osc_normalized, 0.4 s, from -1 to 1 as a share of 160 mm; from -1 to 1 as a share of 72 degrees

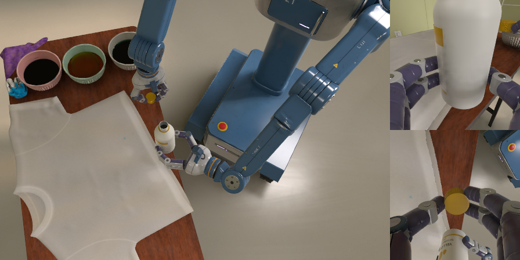R 539 -271 864, 0 1 -100, -81 59 0, 20, tips 0 -19 145, 12 18 146, -12 18 146. L 636 -162 822, 0 -99 -14, -100 1 -3, 49, tips 0 43 145, 12 -24 146, -12 -22 146. Camera 1011 61 1886, -40 -14 -91, -48 87 7

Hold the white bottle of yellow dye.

[-0.098, -0.108, -0.466, 0.001, 0.000, -0.075, 0.92, 0.000, 0.000, 0.000, 0.000, 0.000, 0.000, 0.000, 0.000, 0.000, 0.000, 0.000, 0.000, 0.000, 0.000, 0.000, 0.45, 0.000, 0.000, 0.000, 0.000, 0.000, 0.000, 0.000, 0.000, 0.000]
